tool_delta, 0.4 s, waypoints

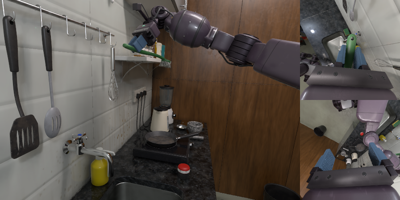R 500 -308 627, 0 100 0, -87 0 -50, 94. L -60 -65 697, -53 72 -44, -63 1 78, 24. Camera 568, 1 20 98, 100 -4 0

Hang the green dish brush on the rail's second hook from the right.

R500500500 L547556483462514536476
